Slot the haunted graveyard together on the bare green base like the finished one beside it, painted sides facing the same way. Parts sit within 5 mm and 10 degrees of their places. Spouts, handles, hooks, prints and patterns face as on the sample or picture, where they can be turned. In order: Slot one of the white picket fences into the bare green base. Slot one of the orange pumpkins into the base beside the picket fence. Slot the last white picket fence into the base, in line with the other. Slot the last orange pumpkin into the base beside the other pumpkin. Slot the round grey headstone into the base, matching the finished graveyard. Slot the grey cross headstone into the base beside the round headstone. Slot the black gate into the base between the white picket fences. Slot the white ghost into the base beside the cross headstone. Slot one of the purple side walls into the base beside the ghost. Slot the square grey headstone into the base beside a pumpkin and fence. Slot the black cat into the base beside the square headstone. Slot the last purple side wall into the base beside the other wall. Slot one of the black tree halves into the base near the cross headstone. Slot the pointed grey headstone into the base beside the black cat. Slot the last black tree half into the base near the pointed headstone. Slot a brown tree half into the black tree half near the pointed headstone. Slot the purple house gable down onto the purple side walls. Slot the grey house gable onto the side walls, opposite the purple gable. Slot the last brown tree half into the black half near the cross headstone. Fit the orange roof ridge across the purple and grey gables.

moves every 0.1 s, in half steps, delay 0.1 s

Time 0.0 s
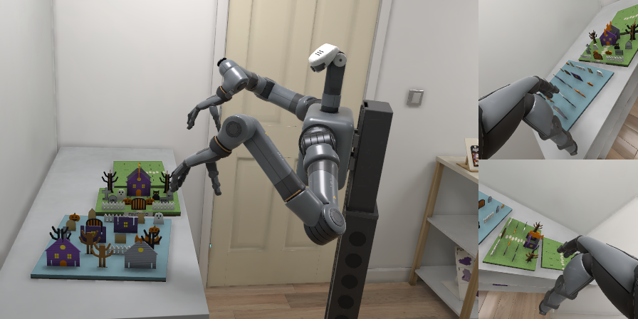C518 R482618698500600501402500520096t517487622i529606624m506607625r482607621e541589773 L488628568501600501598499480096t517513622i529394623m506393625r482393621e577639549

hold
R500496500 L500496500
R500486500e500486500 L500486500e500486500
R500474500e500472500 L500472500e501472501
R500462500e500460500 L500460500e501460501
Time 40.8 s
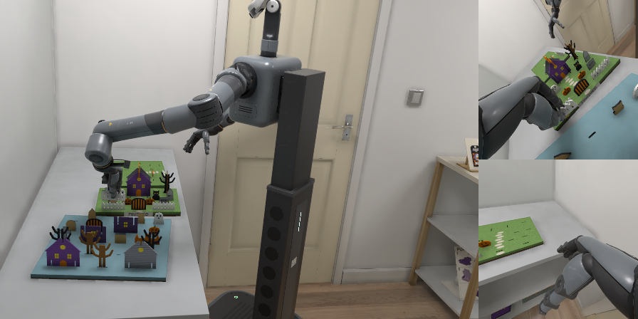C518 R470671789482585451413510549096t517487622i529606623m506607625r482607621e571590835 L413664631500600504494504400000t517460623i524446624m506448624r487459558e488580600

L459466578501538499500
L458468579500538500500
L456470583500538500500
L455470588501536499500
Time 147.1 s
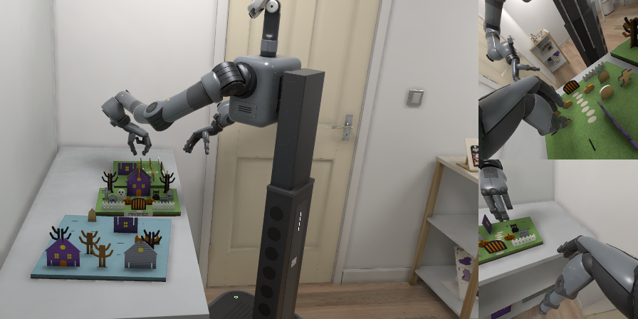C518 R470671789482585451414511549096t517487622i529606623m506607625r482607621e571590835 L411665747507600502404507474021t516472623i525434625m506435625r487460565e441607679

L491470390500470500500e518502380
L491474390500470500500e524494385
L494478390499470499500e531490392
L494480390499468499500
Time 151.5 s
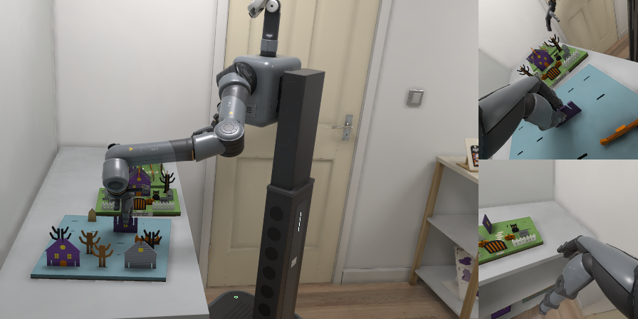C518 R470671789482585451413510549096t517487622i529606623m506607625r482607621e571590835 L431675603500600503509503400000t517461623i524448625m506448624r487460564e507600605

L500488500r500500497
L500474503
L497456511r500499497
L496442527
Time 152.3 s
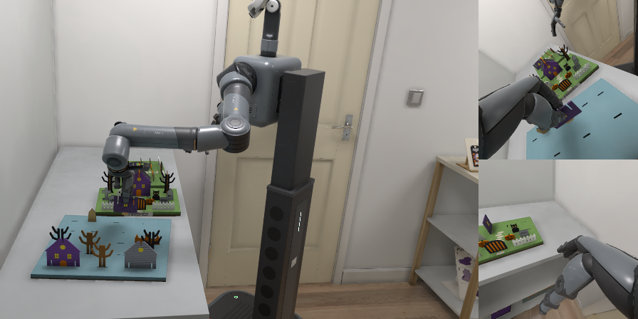C518 R470671789482585451413510549096t517487622i529606623m506607625r482607621e571590835 L428659613500600502510502400000t517461623i524447625m506448624r487458558e511595603

L477456593503498500500
L476460595503496500500
L476462595
L475462596501498501500
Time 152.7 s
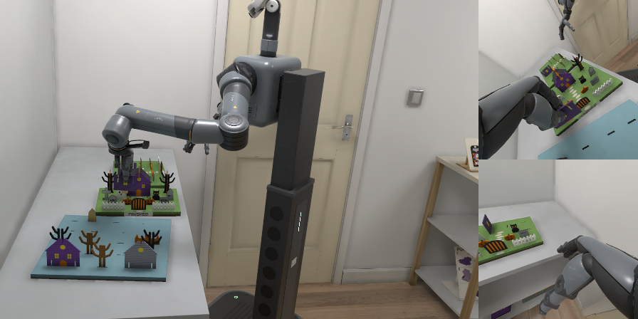C518 R470671789482585451413510549096t517487622i529606623m506607625r482607621e571590835 L423649633501600503512503401000t517461623i524447625m506448624r486458556e509594602

L476466598501496501500e465494499
L477470599503496500500e459492499
L477476599503496500500
L476480600
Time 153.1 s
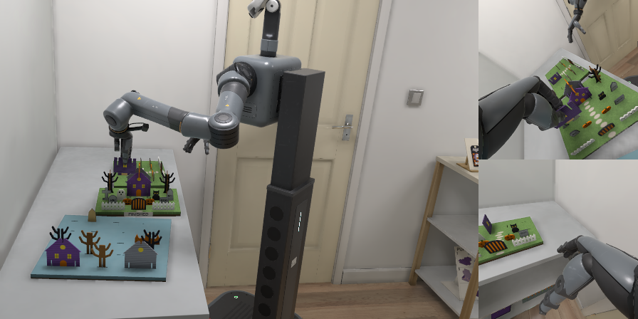C518 R470671789482585451413510549096t517487622i529606623m506607625r482607621e571590835 L418642652500600503514503401000t517461623i524447625m506448624r486458556e501593602

L477484602501498501500
L477490602501496501500
L477494605501496501500
L477500605501496501500
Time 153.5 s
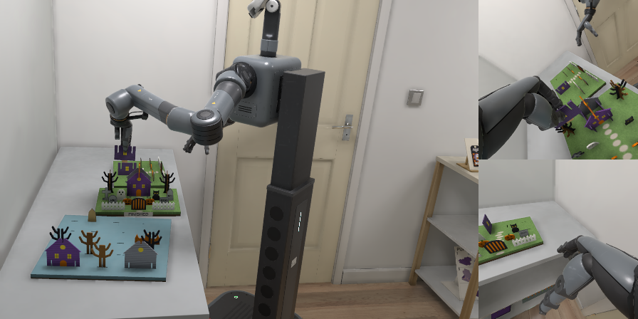C518 R470671789482585451413510549096t517487622i529606623m506607625r482607621e571590835 L412638677501600504517503401000t517461623i524447625m506448624r486458556e488592604

L479504603
L479510603504496501500
L479514603
L480518602501496501500
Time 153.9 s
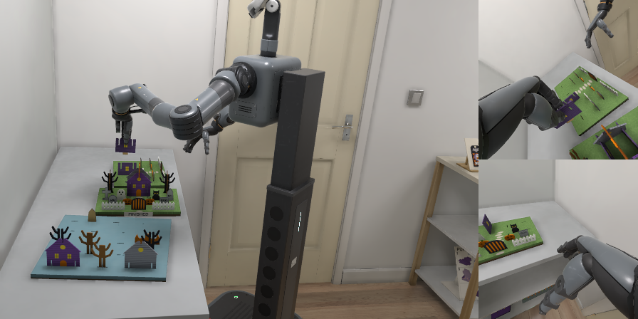C518 R470671789482585451414510549096t517487622i529606623m506607625r482607621e571590835 L408638697501600504518504402000t517461623i524447625m506448624r486458556e472592610

L482524600501496501500
L480532599
L482542598501496501500
L482550592501496501500
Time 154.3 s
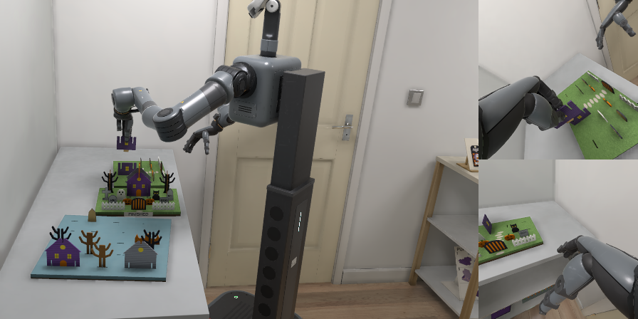C518 R470671789482585451413510549096t517487622i529606623m506607625r482607621e571590835 L403644721500600505521504402000t517461623i524447625m506448624r486458556e458599623

L485564581
L489576568501498501500
L492580548i499517492m500511494r500499500
L496576527501500501500
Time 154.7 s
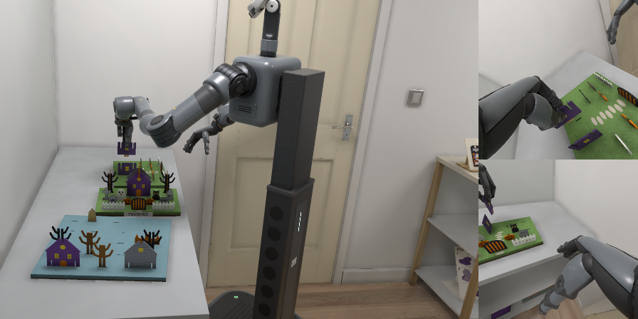C518 R470671789482585451414510549096t517487622i529606623m506607625r482607621e571590835 L400657739500600505523505403000t517461623i524447625m506448624r486458556e452609638

L499558510
L500536503
L500516500
hold
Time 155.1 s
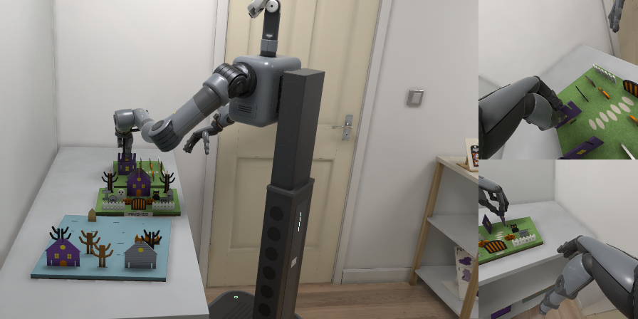C518 R470671789482585451413510549096t517487622i529606623m506607625r482607621e571590835 L399669743500600506523505403000t517461623i524448625m506448624r486457556e453614644

hold
hold
L500502500
L499508501500500497500
L499510501501500496500
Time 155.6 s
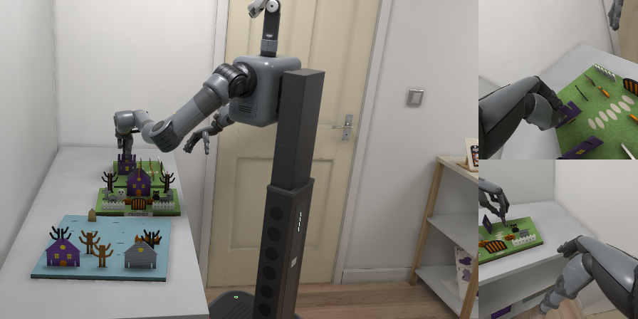C518 R470671789482585451413510549096t517487622i529606623m506607625r482607621e571590835 L399670743500600506523506403000t517461623i524448625m506448624r486457556e454614644

L499508501
L500508500
L500510500
L501512499
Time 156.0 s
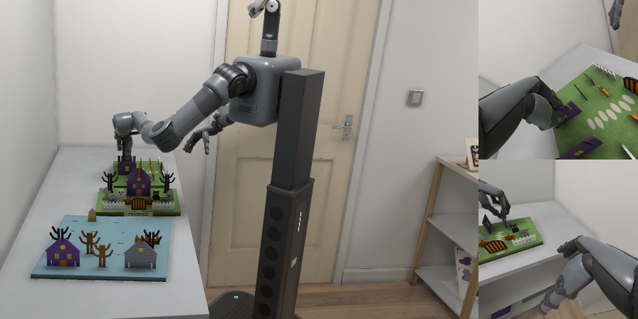C518 R470671789482585451413510549096t517487622i529606623m506607625r482607621e571590835 L399672743502600506523506403000t517461623i524448625m506448624r486457556e453614645

L501512499
L499514499
L499514499499500499500
L501514499
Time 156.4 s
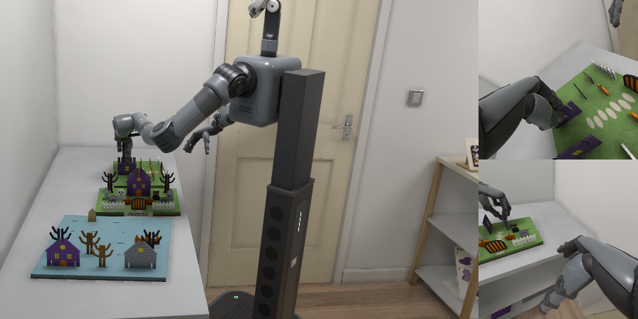C518 R470671789482585451413510549096t517487622i529606623m506607625r482607621e571590835 L399674743501600507523506403000t517461623i524448625m506448624r486457556e454615645

hold
hold
L500506497t504478491i499514494m500508496
Lt501492497i500505498m500503498
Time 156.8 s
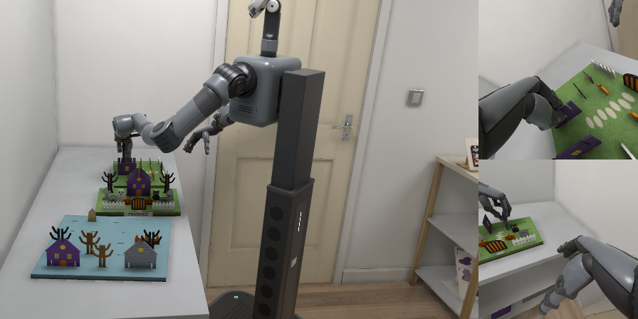C518 R470671789482585451413510549096t517487622i529606623m506607625r482607621e571590835 L399674743502600506523506403000t517461623i524448625m506448624r486457556e454615645

L501504499t500501500i500499500m500499500
Lt500501500i500499500m500499500
L501502499t500501500i500498500m500498500
L500498500t500502500i500498500m500498500
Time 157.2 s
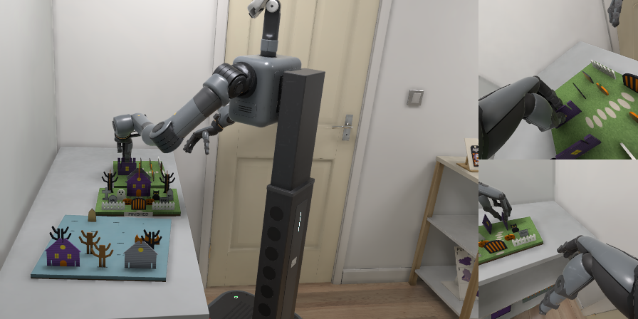C518 R470671789482585451413510549096t517487622i529606623m506607625r482607621e571590835 L399674743502600506523505403001t517463623i524446625m506446624r486457556e454615645

L500486500t500505500i501494500m500494500r500500501
L500474497t500510500i501488500m500490500r500501505
L499456484t500507501i501491500r500503506
L499444467500496500500r500502507
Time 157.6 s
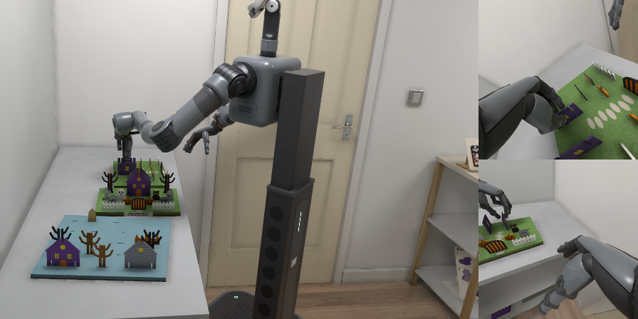C518 R470671789482585451413510549096t517487622i529606623m506607625r482607621e571590835 L399671743502600506523505403016t517470623i525437625m506438624r487458559e453614645

L497446443500484500500m500498501r500501505
L497460421500474500500r500500504
L497472415500466500500
L497480418500464500500
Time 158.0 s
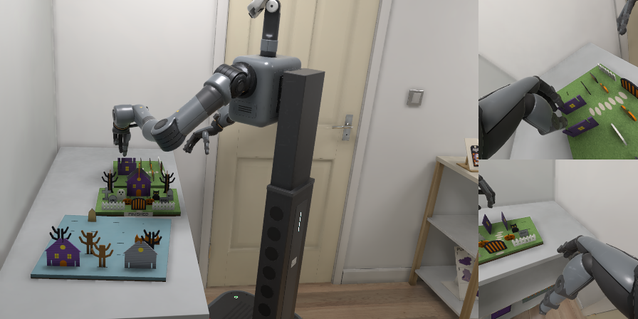C518 R470671789482585451413511549096t517487622i529606623m506607625r482607621e571590835 L398660729501600506537506407021t516472624i525434625m506434625r487459566e457610633

L497486421500464500500
L497488424500462500500
L497490424497462500500
L496490422497464500500e552502467
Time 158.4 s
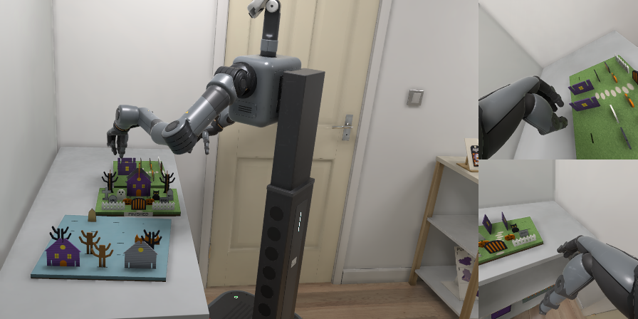C518 R470671789482585451413511549096t517487622i529606623m506607625r482607621e571590835 L398657712499600506562506421021t516472624i525434625m506434625r487459566e468607621

L496490422500464500500e554504472
L497492424500462500500
L497492424497462500500
L497492424497462500500
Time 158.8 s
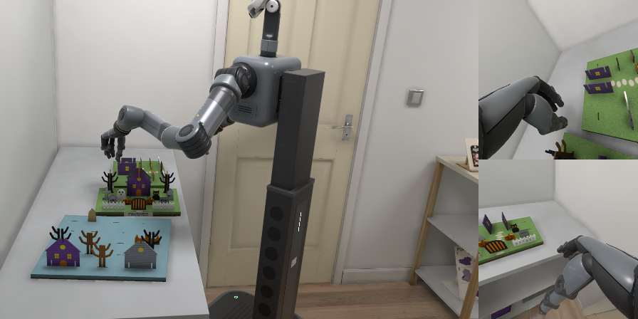C518 R470671789482585451413510549096t517487622i529606623m506607625r482607621e571590835 L397655695498600505581505442021t516472624i525434625m506434625r487459566e479607614

L498492422499464499500
L503492424500464500500
L504494422499462501500
L506494424499462499500
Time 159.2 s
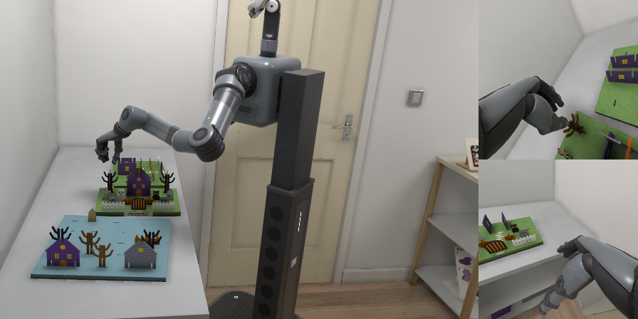C518 R470671789482585451413511549096t517487622i529606623m506607625r482607621e571590835 L397653678496600504594505467021t516472624i525434625m506434625r487459566e490608611

L510492425499464499500
L511492424497464500500
L514494424497462500500
L517494426500462500500
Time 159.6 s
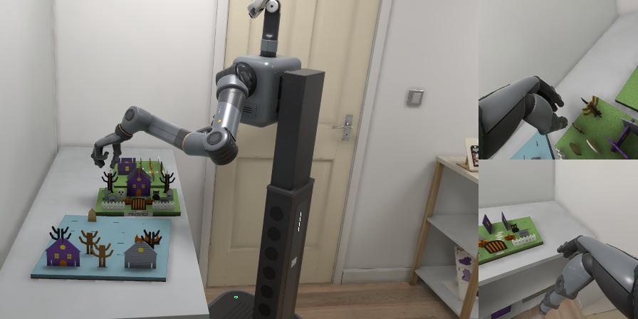C518 R470671789482585451413510549096t517487622i529606623m506607625r482607621e571590835 L399651661496600502600504494021t516472624i525434625m506434625r487459566e501609610

L520494426500462500500
L524496425499464499500e541500501
L527496428499464499500e540498503
L528496429499462499500e538500504
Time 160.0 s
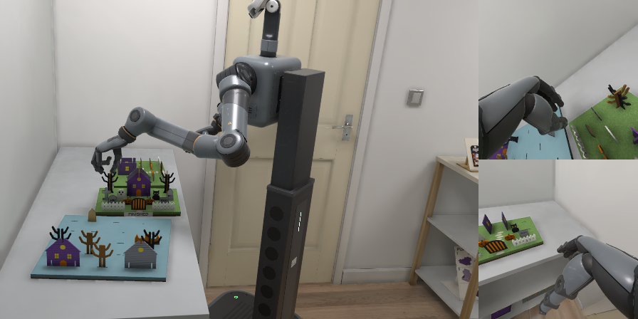C518 R470671789482585451413510549096t517487622i529606623m506607625r482607621e571590835 L404650645496600501597504522021t516472624i525434625m506434625r487459566e511610611

L531496429500462500500
L532498431500462500500
L537498432499464499500
L538498433499464499500
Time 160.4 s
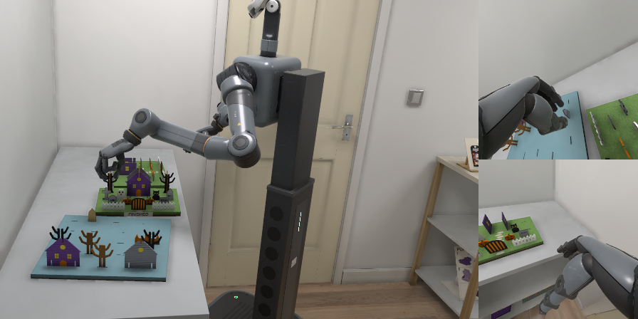C518 R470671789482585451413510549096t517487622i529606623m506607625r482607621e571590835 L411649629496600500587503549021t516472624i525434625m506434625r487459566e520611613

L540498435499462499500
L542498435499462499500e530500510
L545498438499462499500e531496508
L547498439500462500500
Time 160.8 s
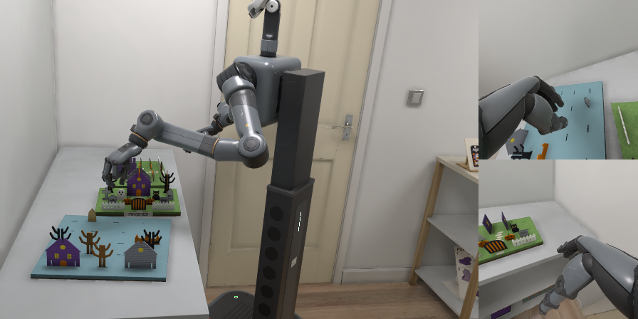C518 R470671789482585451413510549096t517487622i529606623m506607625r482607621e571590835 L421649615497600499570503571021t516472624i525434625m506434625r487459566e527612616

L547500439500464500500
L548500438499464499500
L549500439499462499500e520502511
L548500441500462497500e518502510
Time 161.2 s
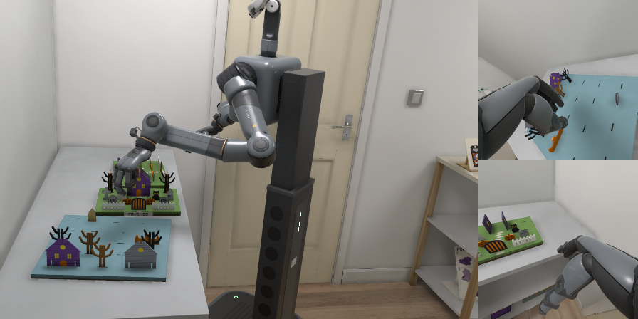C518 R470671789482585451413510549096t517487622i529606623m506607625r482607621e571590835 L431649602498600498547503588021t516472624i525434625m506434625r487459566e534612620

L548500441501464499500e514502511
L547502439500464500500e513504513
L548504438499462499500e510504510
L549508439499462499500e506506508
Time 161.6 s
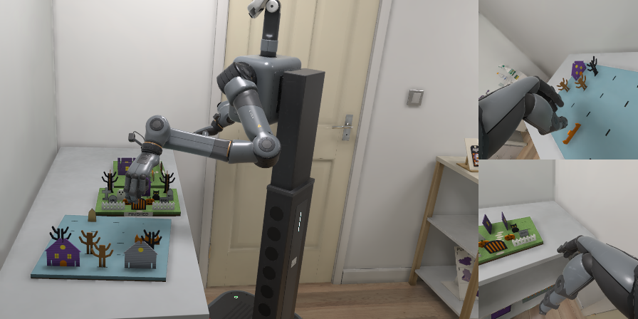C518 R470671789482585451413510549096t517487622i529606623m506607625r482607621e571590835 L442649588499600498521502598021t516472624i525434625m506434625r487459566e537613622

L549514436500464500500e506506508
L549522436501466499500e506506508
L545534443500476497500e507502510
L535546456499488499500e511502511
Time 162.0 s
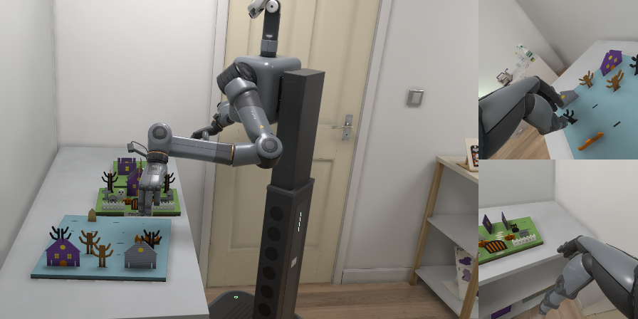C518 R470671789482585451413510549096t517487622i529606623m506607625r482607621e571590835 L453653575500600499495501600021t516472624i525434625m506434625r487459566e539614624

L521542473499494501500e510502510
L507530490
L500516500
hold
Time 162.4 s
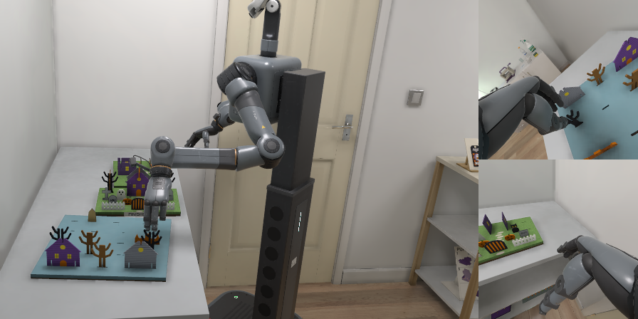C518 R470671789482585451413510549096t517487622i529606623m506607625r482607621e571590835 L457661570500600498491502600021t516472624i525434625m506434625r487459566e540614626

hold
hold
L500514500499500499500t500493500i499506500m500506500
L501526501
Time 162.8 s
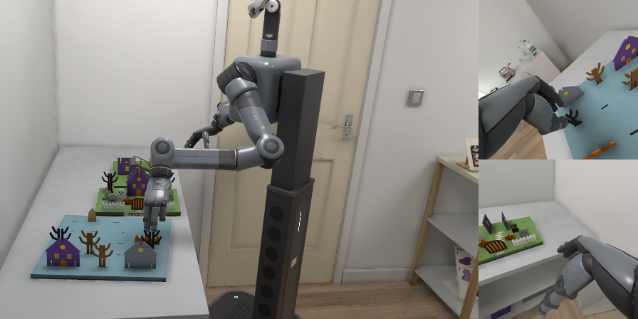C518 R470671789482585451413510549096t517487622i529606623m506607625r482607621e571590835 L457661570500600498491502600021t517472624i525435625m506435625r487459566e540615627

L500532503500502497500t500493500i499507500m500506500
L499532501t500494500i499507500m500506500
L500526500t500494500i499507500m500506500
L500516500t500494499i499507499m500506499
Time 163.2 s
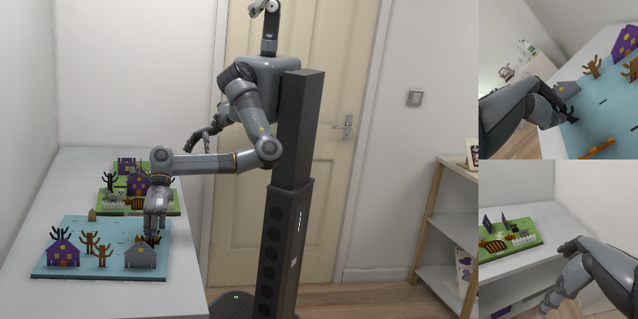C518 R470671789482585451413510549096t517487622i529606623m506607625r482607621e571590835 L457668571502600498492503600004t517463624i524443625m506443625r487459566e539616628

Lt501494498m500503498
Lt502483493i499509496m500507496r500500498
L500502500t504473488i499514494m500511494r500500497
Lt504471486i499516493m500513493
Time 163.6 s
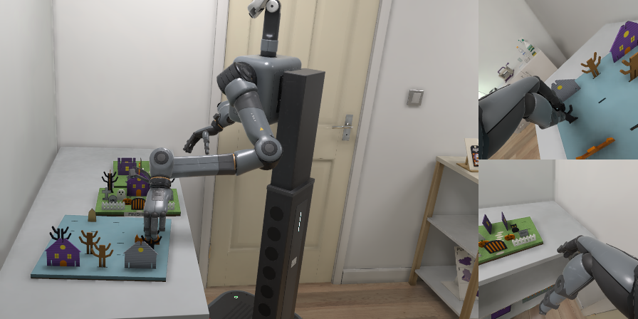C518 R470671789482585451413510549096t517487622i529606623m506607625r482607621e571590835 L457669571502600498492503600000t516460623i524446625m506446624r487459565e539617628

Lr500500497
Lr500500497
Li499516492
Lr500500497
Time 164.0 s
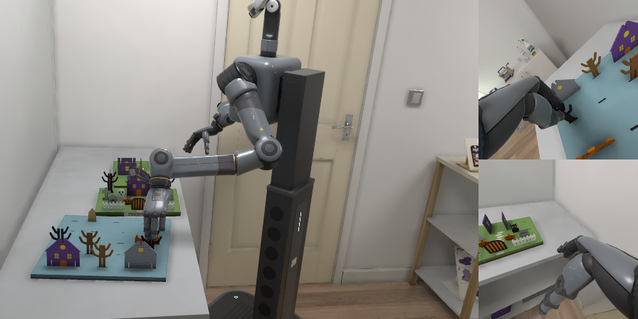C518 R470671789482585451413510549096t517487622i529606623m506607625r482607621e571590835 L457669571502600498492503600000t516459623i524446625m506446624r487459562e539617628

L500498500
L500488500
L499474501i499516493r500499498
L489454511e499492487
L477440523500502500500e491492483
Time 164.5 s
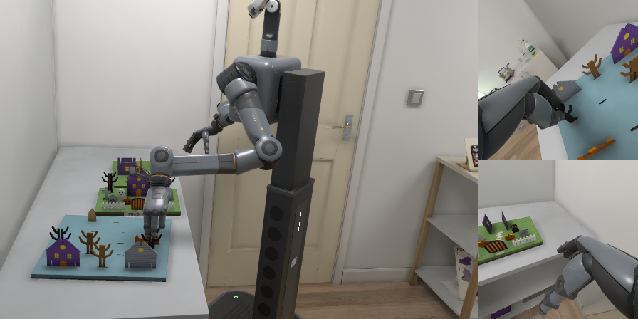C518 R470671789482585451413510549096t517487622i529606623m506607625r482607621e571590835 L457667571502600498492503600000t516459623i524446625m506446624r487459559e539616628

L458436540500510500500t506473487r500499499e480496483
L439440555500518500500e469500480
L429448565500522500500e460502477
L427456568500526500500
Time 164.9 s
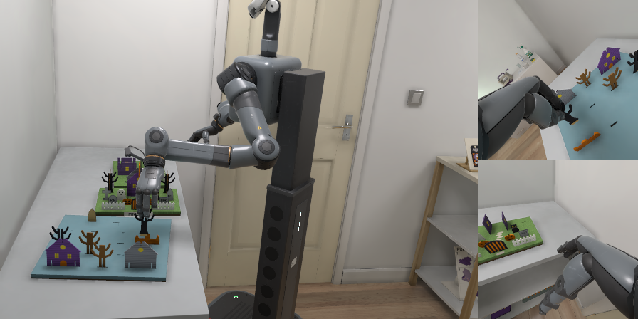C518 R470671789482585451413510549096t517487622i529606623m506607625r482607621e571590835 L448654579501600497499503600000t516459623i524446625m506446624r487458557e535615624

L424462568500528500500
L424466568500528500500
L424466568500528500500e441500480
L424468571500528500500e438498480
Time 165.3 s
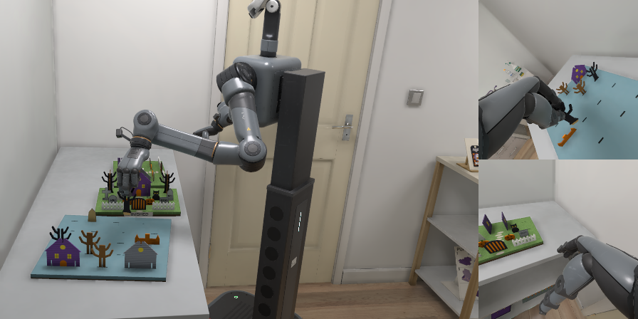C518 R470671789482585451413510549096t517487622i529606623m506607625r482607621e571590835 L433646591501600497517503599000t516459623i524446625m506446624r486458557e525617620

L427470574500528500500e434500485
L428470575500528500500e432500492
L434472581501528501500e434498496
L439476586501528501500e436498499
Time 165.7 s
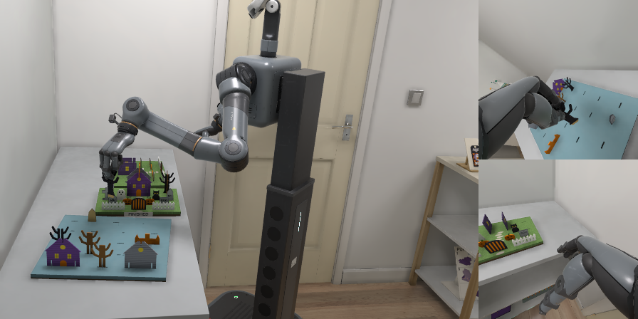C518 R470671789482585451413510549096t517487622i529606623m506607625r482607621e571590835 L415638609500600496539504592000t516459623i524446625m506446624r486458557e510616616

L448480592500530500500
L456484598500530500500
L466488602501528501500
L476492603501528501500
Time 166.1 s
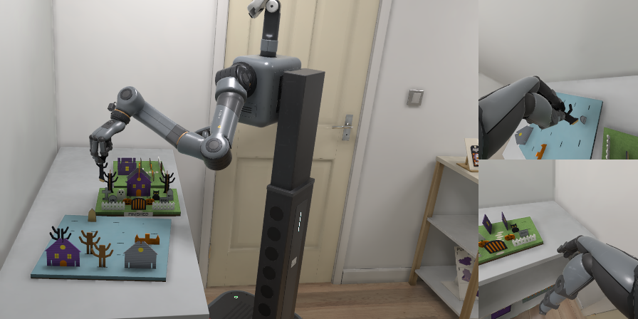C518 R470671789482585451413510549096t517487622i529606623m506607625r482607621e571590835 L403634629500600496559504581000t516459623i524446625m506446624r486458557e496616617

L487498606501530501500e463498509
L496502609501530501500
L503504607501530501500
L510508606500530500500
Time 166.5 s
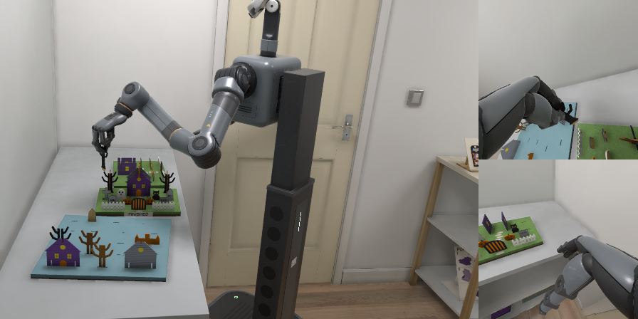C518 R470671789482585451414510549096t517487622i529606623m506607625r482607621e571590835 L399633649498600496573504568000t516459623i524446625m506446624r486458557e487616619

L514510607500530500500
L517512607501528501500e467504518
L517518605501528501500
L516526603500528500500
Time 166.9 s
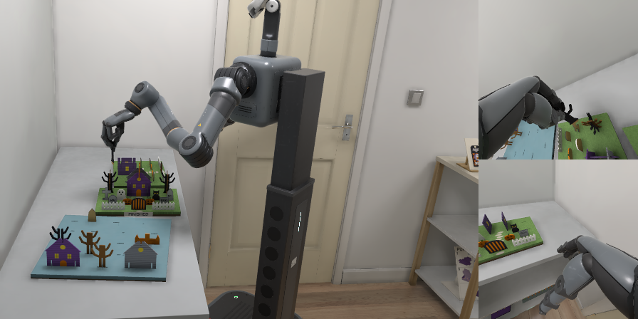C518 R470671789482585451413510549096t517487622i529606623m506607625r482607621e571590835 L402635676496600496587505548000t516459623i524446625m506446624r486458557e480618623

L514536599501528499500
L514548593501526499500
L513562583501520501500
L510576569501514501500e493516527
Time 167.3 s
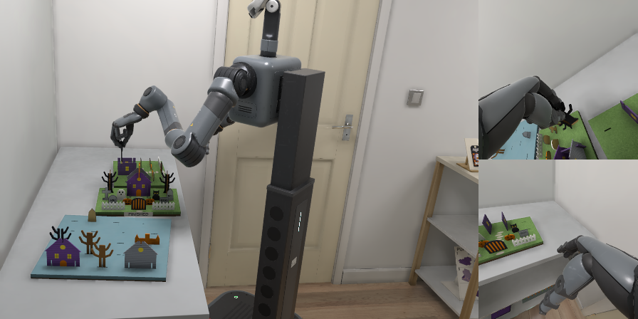C518 R470671789482585451413510549096t517487622i529606623m506607625r482607621e571590835 L405643697496600497595505529000t516459623i524446625m506446624r486458557e474620630

L507580547503508500500e501512518
L503576525e508512511
L501558510
L501536501500500500500
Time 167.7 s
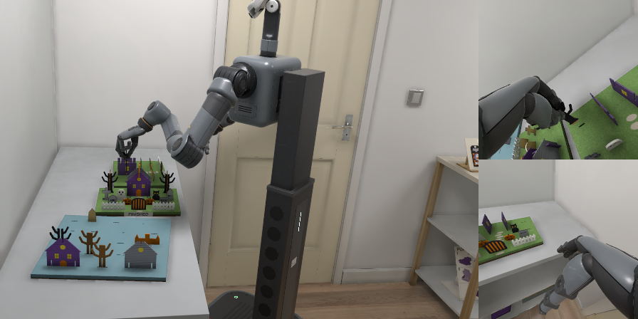C518 R470671789482585451413510549096t517487622i529606623m506607625r482607621e571590835 L406659709495600498597505523000t516459623i524446625m506446624r486458557e474624635

L501516499
hold
hold
hold
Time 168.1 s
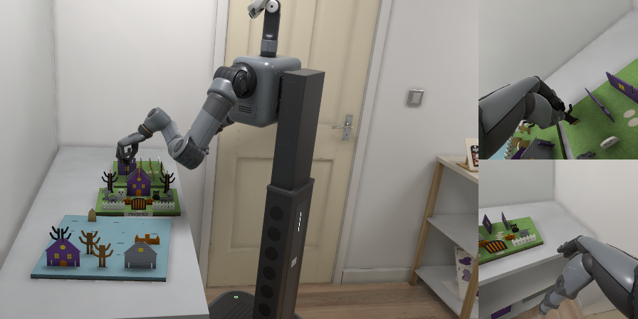C518 R470671789482585451413510549096t517487622i529606623m506607625r482607621e571590835 L406664709495600498597505523000t516459623i524446625m506446624r486458557e475624635

L499502499
L499506499501500501500
L499508499
L500508500
L500508500
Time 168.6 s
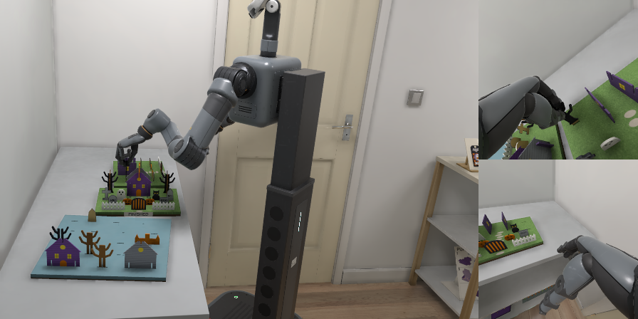C518 R470671789482585451413510549096t517487622i529606623m506607625r482607621e571590835 L406666709495600498597506523000t516459623i524446625m506446624r486458557e475624635

L500510500t505473487i499518492m500512494
L500512500
L500512500
L500512500
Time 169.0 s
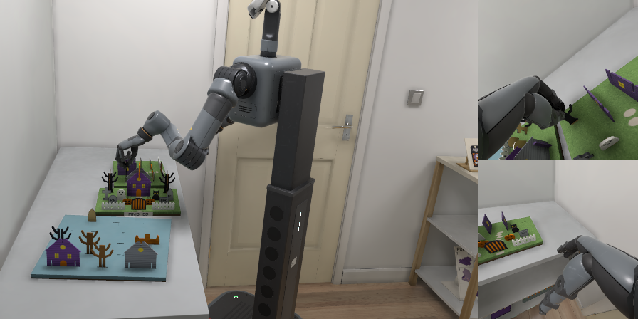C518 R470671789482585451413510549096t517487622i529606623m506607625r482607621e571590835 L406668709495600498597506523000t516459623i524446625m506446624r486458557e475625635

L500512500
L500512500
hold
hold
